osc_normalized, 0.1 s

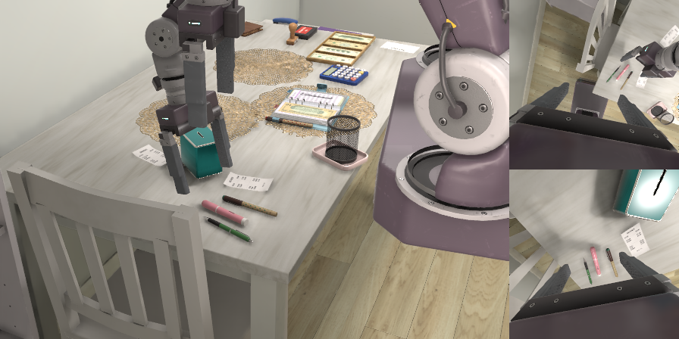R 483 -122 75, -24 9 -97, -37 -93 0, 110. L 405 41 303, 0 0 -100, 0 -100 0, 110. Camera 122 825 676, 23 -83 -51, -96 -27 0

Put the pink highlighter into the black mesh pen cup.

[-0.002, 0.000, -0.012, 0.000, 0.000, 0.000, -1.00, 0.000, 0.000, 0.000, 0.000, 0.000, 0.000, -1.00]
